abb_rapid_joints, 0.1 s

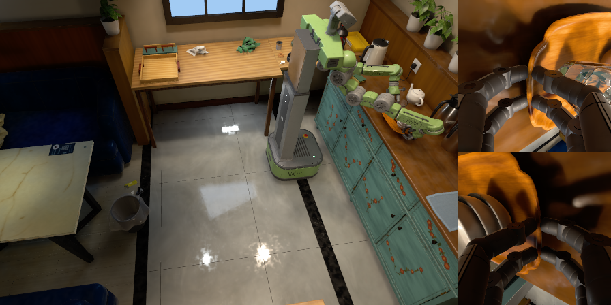R joints 46 52 38 4 96 -157 122, 516 -487 893, 3 59 -81, -3 -81 -59, 0, tips 19 -4 145, 18 13 145, -18 13 145, -18 -4 145. L joints -32 23 64 16 62 -102 153, 538 -236 891, -2 -58 -81, -4 -81 58, 1, tips 18 3 145, 18 -13 145, -18 -13 145, -18 3 145. Torso joints 603. Base. Camera -821 -1653 2312, 8 63 -77, 99 -13 0
T_ROB_R: MoveAbsJ [45.5,52.0,37.5,3.7,96.3,-156.8,122.0], vmax, fine, tool0;
T_ROB_R: g_MoveTo 0.4;
T_ROB_R: Set_thumb [18.8,-3.7,145.0];
T_ROB_R: Set_index [18.4,12.7,145.3];
T_ROB_R: Set_middle [-18.4,12.9,145.1];
T_ROB_R: Set_ring [-18.4,-3.6,144.8];
T_ROB_L: MoveAbsJ [-31.7,23.3,64.3,15.7,62.2,-101.9,152.9], vmax, fine, tool0;
T_ROB_L: g_MoveTo 0.6;
T_ROB_L: Set_thumb [18.4,3.2,144.5];
T_ROB_L: Set_index [18.4,-13.3,145.1];
T_ROB_L: Set_middle [-18.4,-13.1,145.4];
T_ROB_L: Set_ring [-18.4,3.2,144.8];
Set_torso [603.1];
Set_base [0.0,0.0,0.0];

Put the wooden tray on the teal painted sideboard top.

T_ROB_R: MoveAbsJ [45.5,51.5,38.0,3.8,96.2,-156.8,122.0], vmax, fine, tool0;
T_ROB_R: g_MoveTo 0.0;
T_ROB_R: Set_thumb [19.0,10.8,137.3];
T_ROB_R: Set_index [17.4,-16.9,127.5];
T_ROB_R: Set_middle [-19.4,-17.8,126.3];
T_ROB_R: Set_ring [-19.4,19.7,131.3];
T_ROB_L: MoveAbsJ [-31.8,23.4,64.2,15.7,62.1,-101.9,152.9], vmax, fine, tool0;
T_ROB_L: g_MoveTo 0.0;
T_ROB_L: Set_thumb [19.2,-9.2,138.1];
T_ROB_L: Set_index [17.9,15.8,128.7];
T_ROB_L: Set_middle [-19.4,17.6,127.4];
T_ROB_L: Set_ring [-19.4,-21.2,130.4];
